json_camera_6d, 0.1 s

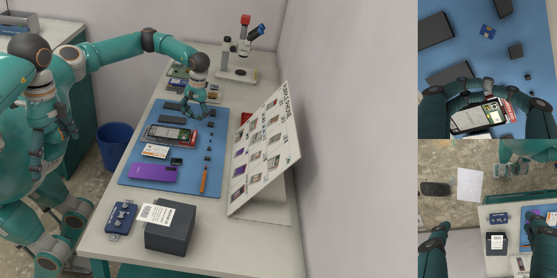R -345 29 750, -9 79 61, 15 -59 79, 126, tips 0 -75 146, 12 74 147, -12 74 147. L -63 -84 1303, -13 77 62, 85 41 -33, 11, tips 0 15 129, 12 -15 131, -12 -11 129. Base. Camera 782, 9 -79 -60
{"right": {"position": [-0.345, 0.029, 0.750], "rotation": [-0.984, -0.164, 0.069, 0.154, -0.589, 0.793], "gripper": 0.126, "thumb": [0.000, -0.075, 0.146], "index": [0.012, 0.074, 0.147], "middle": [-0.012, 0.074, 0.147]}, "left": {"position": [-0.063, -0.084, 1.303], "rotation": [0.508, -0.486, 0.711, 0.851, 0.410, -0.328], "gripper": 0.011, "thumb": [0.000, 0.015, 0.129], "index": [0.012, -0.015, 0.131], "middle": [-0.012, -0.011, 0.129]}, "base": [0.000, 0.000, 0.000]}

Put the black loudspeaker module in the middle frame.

{"right": {"position": [-0.345, 0.029, 0.750], "rotation": [-0.984, -0.164, 0.070, 0.154, -0.590, 0.793], "gripper": 0.126, "thumb": [0.000, -0.075, 0.146], "index": [0.012, 0.074, 0.147], "middle": [-0.012, 0.074, 0.147]}, "left": {"position": [-0.103, -0.080, 1.287], "rotation": [0.370, -0.537, 0.759, 0.914, 0.355, -0.195], "gripper": 0.000, "thumb": [0.000, 0.013, 0.127], "index": [0.012, -0.012, 0.129], "middle": [-0.012, -0.011, 0.129]}, "base": [0.000, 0.000, 0.000]}
